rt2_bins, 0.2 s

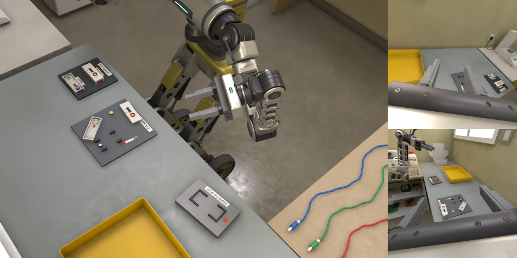R 365 -111 329, 31 93 -19, 92 -25 28, 110. L 380 422 335, 86 -41 -29, -42 -91 5, 50. Base. Camera 830 944 1141, -41 -45 -79, -81 59 8

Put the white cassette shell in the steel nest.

0 128 128 128 128 128 128 0 163 118 120 132 137 143 139 128 128 128
